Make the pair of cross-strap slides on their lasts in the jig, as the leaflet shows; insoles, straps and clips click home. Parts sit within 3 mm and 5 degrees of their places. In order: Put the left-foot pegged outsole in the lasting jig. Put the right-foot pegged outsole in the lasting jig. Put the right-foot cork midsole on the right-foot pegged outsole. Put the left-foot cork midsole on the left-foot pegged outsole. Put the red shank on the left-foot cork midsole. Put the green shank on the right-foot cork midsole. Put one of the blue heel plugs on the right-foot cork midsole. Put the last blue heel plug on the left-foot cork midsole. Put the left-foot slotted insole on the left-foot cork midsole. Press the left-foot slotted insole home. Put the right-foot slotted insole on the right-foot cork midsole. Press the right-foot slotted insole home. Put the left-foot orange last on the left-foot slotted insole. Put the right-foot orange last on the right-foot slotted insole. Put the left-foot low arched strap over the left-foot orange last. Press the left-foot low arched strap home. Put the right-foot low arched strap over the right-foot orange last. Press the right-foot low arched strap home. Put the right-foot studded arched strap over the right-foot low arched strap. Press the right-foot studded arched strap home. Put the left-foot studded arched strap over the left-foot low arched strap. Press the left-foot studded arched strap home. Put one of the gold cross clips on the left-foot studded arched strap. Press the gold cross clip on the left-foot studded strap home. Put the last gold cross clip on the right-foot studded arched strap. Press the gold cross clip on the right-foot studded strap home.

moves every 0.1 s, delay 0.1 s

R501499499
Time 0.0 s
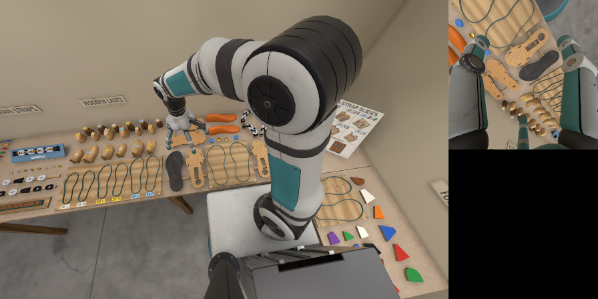C561 R458649351500600500401500486158t500410647i585472647m553573647r447573647l415472647e520533289

R500502499t500504500i496501500m498497500r502497500l504501500
R499506498t500507500i493502500m496494500r504494500l507502500
R495514497t500510500i491503500m494492500r506492500l509503500
R490523495t500510500i490503500m494492500r506492500l510503500
R485531493t500509500i490503500m494491500r506491500l510503500
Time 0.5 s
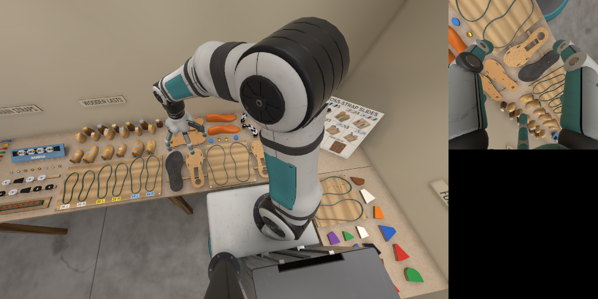C561 R456654350500600500401500486146t500419647i577475647m548566647r452566647l423475647e518534291

R482537492t500506500i490504500m494491500r506491500l510504500
R478539491t500505500i490504500m494491500r506491500l510504500
R473539489t500505500i490504500m493491500r507491500l510504500
R471539488t500507500i490503500m493491500r507491500l510503500
R471540488t500508500i489503500m493491500r507491500l511503500
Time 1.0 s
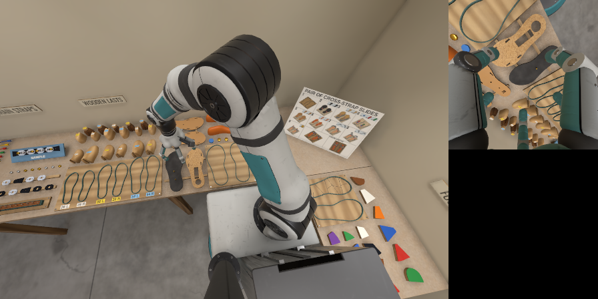C561 R444675346501600500401501486117t500429647i562480647m538552647r462552647l438480647e504542299

R473539489t500508500i489503500m493491500r507491500l511503500
R476539490t500508500i489503500m493491500r507491500l511503500
R481536491t500509500i489504500m493491500r507491500l511504500
R486532493t500509500i489504500m493490500r507490500l511504500
R490524495t500509500i489504500m493490500r507490500l511504500
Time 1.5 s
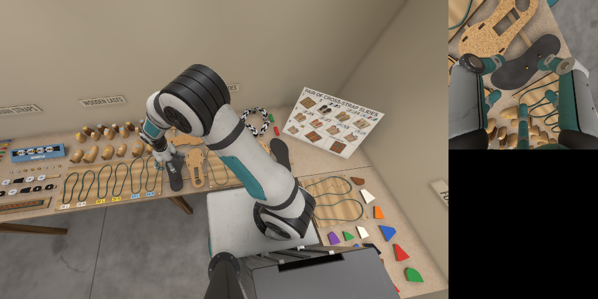C561 R430697341501600500401501486087t500442647i546485647m528539647r472539647l454485647e488555304

R494515497t500509500i489504500m493490500r507490500l511504500
R497506498t500510500i488504500m493490500r507490500l512504500
Rt500511500i488504500m493490500r507490500l512504500
R501499499t500511499i488504499m493490499r507490499l512504499
Rt500511499i488504499m493490499r507490499l512504499
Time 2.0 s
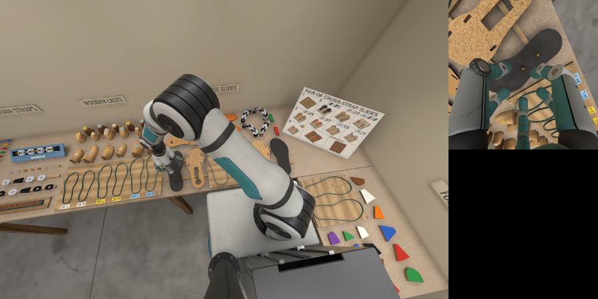C561 R427703340500600500401500486053t500458647i530491647m518525647r482525647l470491647e483561305

Rt500511500i494502500m496495500r504495500l506502500
Rt500512500i495501500m497496500r503496500l505501500
Rt500511500i497501500l503501500
R503498498t500506499m499498499r501498499
Rt500511495i482506491m489485491r511485491l518506491
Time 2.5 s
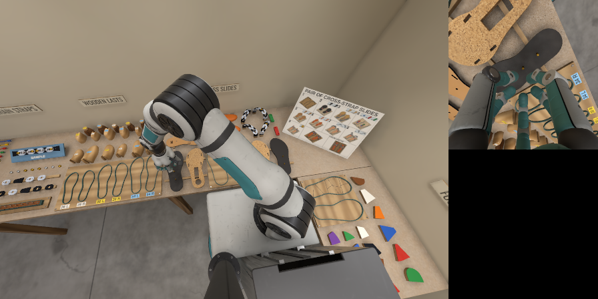C561 R427703340500600500401500486029t500475647i520493647m512517647r487517647l480493647e483561305

R502498499t500501500i499500500m500499500r500499500l501500500
Rt500502501
Rt500498502i504499502m502503502r498503502l496499502
Rt500511494i485505490m490487490r510487490l515505490
R501504499t500501501i502499501m501502501r499502501l498499501e499507500
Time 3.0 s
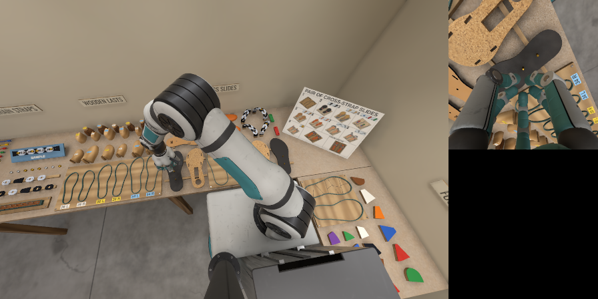C561 R428702340500600500401500486021t500479646i516495646m510514645r490514645l484495646e483561305

R501513499t500499502e499515500
R501520499e498522500
R501523500i505499502l495499502e498524501
R501524499e498524501
R501520499e499522500
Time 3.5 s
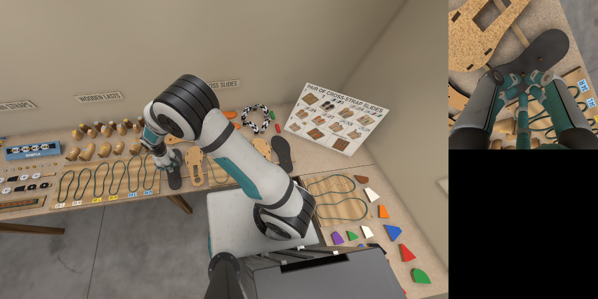C561 R428704340500600500401500486023t500480647i519494647m512516647r488516647l481494647e482560306

R501514499e501518498
hold
hold
hold
hold
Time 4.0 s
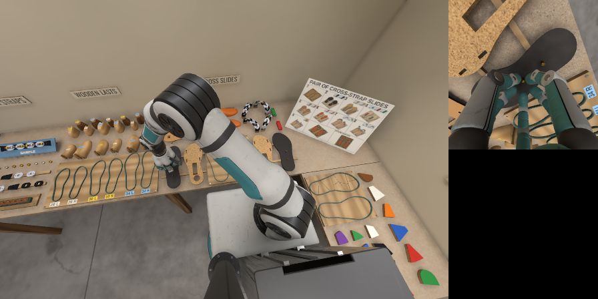C561 R428702340500600500401500486024t500480647i519494647m512516647r488516647l481494647e483561305

hold
R501502499t500502500i498501500m499499500r501499500l502501500
R501505499500499500500t500506500i495502500m497496500r503496500l505502500
R501508500
R501510500t500506500i495502500m497496500r503496500l505502500
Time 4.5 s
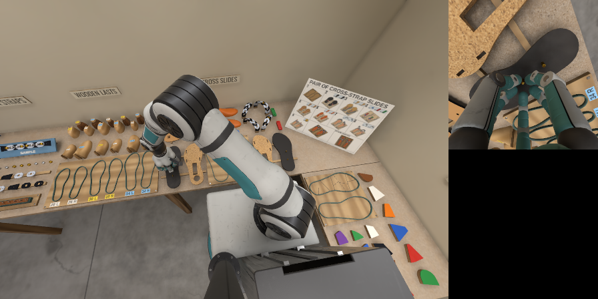C561 R427704340500600500401500485019t500483647i517495647m510514647r490514647l483495647e482562306

R501510499t500506500i494502500m497496500r503496500l506502500
R501507499t500506500i494502500m497496500r503496500l506502500
R501503499t500506500i494502500m497495500r503495500l506502500
Rt500507499i493502499m496495499r504495499l507502499
R501500499i491502501m496494501r504494501l509502501
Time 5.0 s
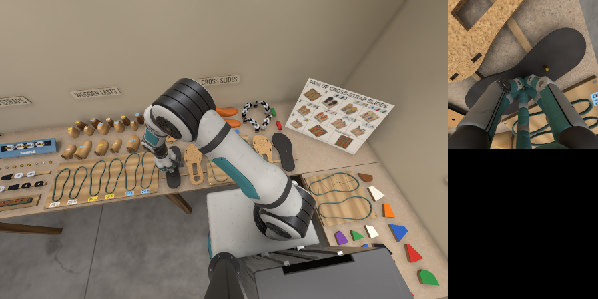C561 R427708340500600500401500485007t500490648i512497648m507510648r493510648l488497648e480564307

R501500499t500504498i491502500m495493501r505493501l509502500
R501501499t500514492i482505488m490486489r510486489l518505488
Rt500523484i471509473m482475474r518475474l529509473
Rt500529477i464512461m479470463r521470463l536512461
Rt500527479i465511465m480471466r520471466l535511465
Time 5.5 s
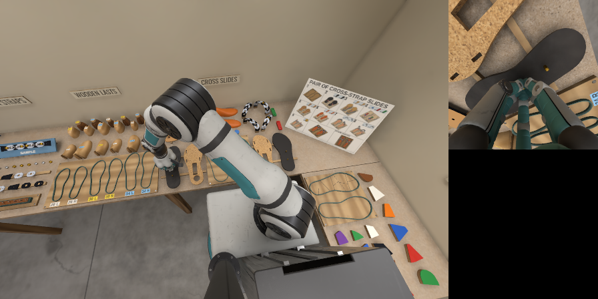C561 R427708340500600500401500485000t500493647i507498648m504507648r496507648l493498648e480564307

R501497499i466510469m480471469r520471469l533510469
R502492499
R505486500i467510470
R512479501
R521476503
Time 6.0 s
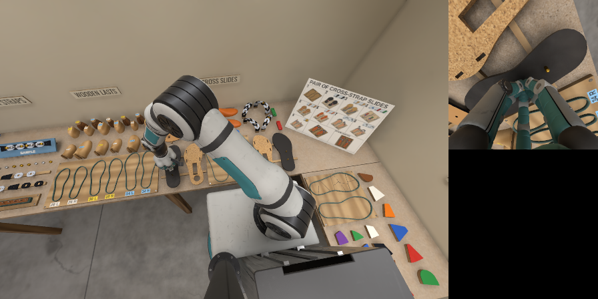C561 R429704340500600500401500485000t500494646i507498647m504508647r496508647l493498647e482562306

R533481505
R543490506
R551496508
R555498509
R557498509t500527479m481471470r519471470l533510470
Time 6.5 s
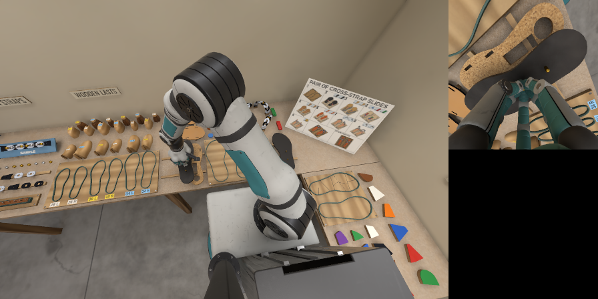C561 R450698343500600500401500485000t500494646i507498647m504508647r496508647l493498647e494552306

R557499508
R556500508
R554501508
R546506507
R537512505
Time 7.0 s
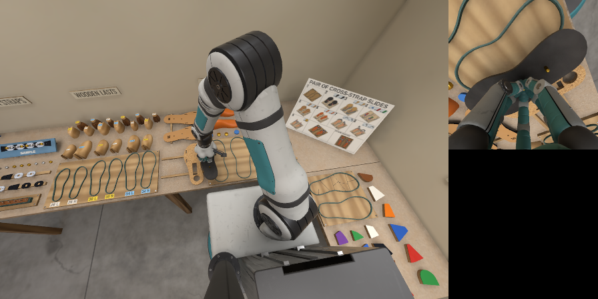C561 R480699348500600500401500485000t500494646i507498647m504508647r496508647l493498647e508546310

R526513503500499500500
R516510502
R507505500t500527478m481471471r519471471l532510471
R503500499
hold
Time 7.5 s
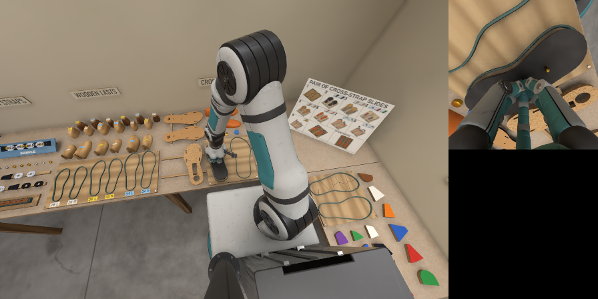C561 R490704349499600499401499485000t500494646i507498647m504508647r496508647l493498647e511548316

hold
R501501500501500501500
R502502501501500502500
R502504500t500528477i468509471
R501506499
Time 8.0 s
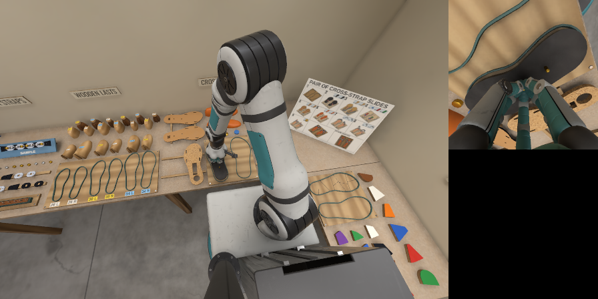C561 R490705350498600500401498485000t500494646i507498647m504508647r496508647l493498647e511548317

R500505499
R501503499
R501501499
hold
hold
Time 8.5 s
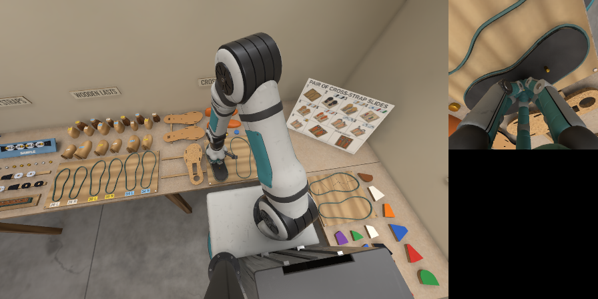C561 R490708350498600500401498485000t500494646i507498647m504508647r496508647l493498647e510550318

R501500499t500516490i482505488m490484488r511484488l518505488
Rt500499500i499500500m500499500r500499500l501500500
R501500499i501500500m500501500r499500500l499500500
Rr500500499
Rt500500499i500500499m500500499r500500499l500500499
Ri501499499m501501499r500501499l499499499
Rt500496499i505498499m503504499r497503499l495498499
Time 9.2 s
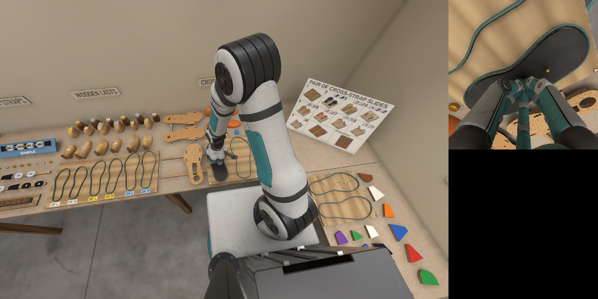C561 R490708350498600500401498485004t500492647i509498647m505509648r494510648l491498647e510550319

R501499500t500490499i510497499m506507499r494506499l490497499
R501493500t500487500i513496500m508509500r491510499l487496500
R502486499t500491500i508497500m505505500r495506500l492497500
R504479499500501500500t500496501i504499501r498503501l496499501
R507474500499503500500t500500501i500499501l500500501
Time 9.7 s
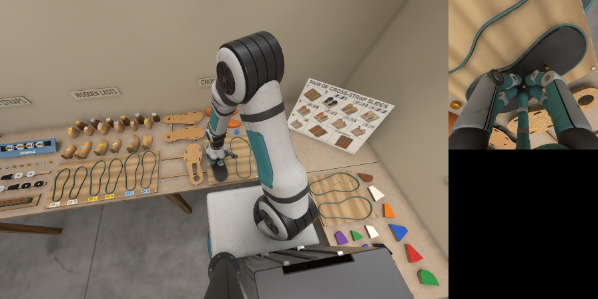C561 R490706350498600500401498485025t500480646i520494646m512517646r487517646l480494646e511548317

R516479502499509500500m499499500r501499500l501500500
R528488503500515500500i499500500
R541494505500521500500
R551498507499527500500
R558500507499534499500
